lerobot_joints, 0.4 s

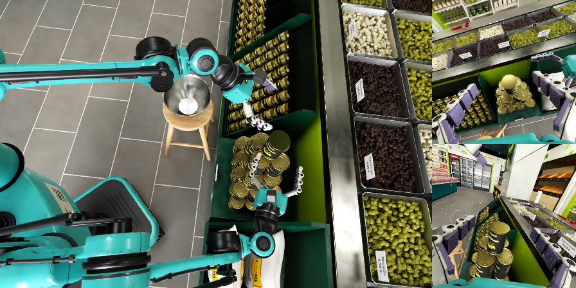R joints 34 55 144 85 67 92, 730 -372 1013, 84 53 -9, 54 -84 0, 116. L joints -25 43 101 27 45 145, 767 -251 1132, 51 -58 -63, -75 -66 0, 116. Torso joints 156. Camera 390 -405 1759, 27 24 -93, 77 -63 6
{"right_j1.pos": 34.2, "right_j2.pos": 55.4, "right_j3.pos": 144.0, "right_j4.pos": 84.7, "right_j5.pos": 66.7, "right_j6.pos": 92.1, "right_grip.pos": 100, "left_j1.pos": -24.8, "left_j2.pos": 43.3, "left_j3.pos": 101.2, "left_j4.pos": 26.6, "left_j5.pos": 44.6, "left_j6.pos": 144.6, "left_grip.pos": 100, "t1.pos": 156.1}

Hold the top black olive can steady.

{"right_j1.pos": 34.2, "right_j2.pos": 55.7, "right_j3.pos": 144.1, "right_j4.pos": 84.7, "right_j5.pos": 66.7, "right_j6.pos": 92.2, "right_grip.pos": 100, "left_j1.pos": -24.9, "left_j2.pos": 43.5, "left_j3.pos": 101.4, "left_j4.pos": 26.5, "left_j5.pos": 44.6, "left_j6.pos": 144.7, "left_grip.pos": 100, "t1.pos": 114.4}
